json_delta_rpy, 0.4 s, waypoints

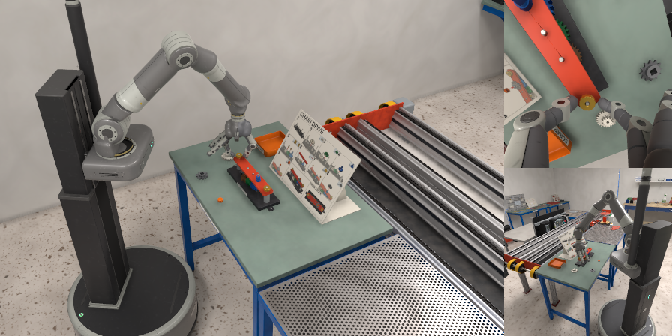R 494 258 100, 0 0 -100, -100 1 0, 35, tips 0 -30 175, 30 124 158, 0 28 178, -30 124 157. Base. Camera 704 -1501 1352, -7 80 -60, 100 9 0

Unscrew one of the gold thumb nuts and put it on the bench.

{"arm": {"position": {"x": -0.1, "y": -0.1, "z": 0.3}, "rotation": {"roll": 0.0, "pitch": 0.0, "yaw": -51.0}, "thumb": {"thumb_x": 0.0, "thumb_y": 0.8, "thumb_z": -0.2}, "index": {"index_x": 0.0, "index_y": 1.7, "index_z": -1.7}, "middle": {"middle_x": 0.0, "middle_y": -0.2, "middle_z": -0.1}, "ring": {"ring_x": 0.0, "ring_y": 0.2, "ring_z": -0.4}}}
